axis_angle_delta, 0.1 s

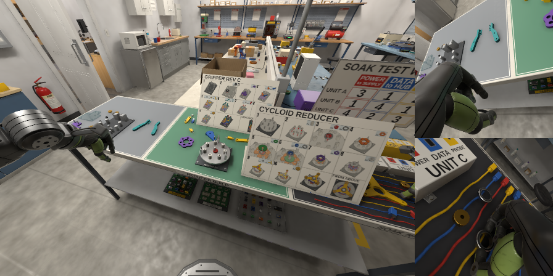R 346 -775 881, -1 -1 -100, -10 -100 1, 16, tips 17 24 106, 17 68 108, 6 44 70, -10 40 61, -21 40 56. L 433 344 1031, 1 0 -100, -99 -13 -1, 12, tips 15 -28 125, 15 -66 126, 6 -44 74, -10 -40 66, -21 -39 59. Base. Head 0 41. Camera 105 -1 1397, 75 0 -66, 0 -100 0

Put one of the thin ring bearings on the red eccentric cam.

right position: 0.1 -0.1 0.9; gripper: 0.2; thumb: 0.0 0.2 -0.1; index: 0.1 -0.4 -0.1; middle: 0.0 0.0 -0.3; ring: 0.0 0.1 -0.3; little: 0.1 0.1 -0.2
left position: 0.0 0.0 0.0; gripper: 1.1; thumb: 0.0 0.0 0.0; index: 0.0 0.0 0.0; middle: 0.0 0.0 -0.1; ring: 0.0 0.0 0.0; little: 0.0 0.0 0.0
base: 0.0 0.0 0.0
head: 0.1 -0.1
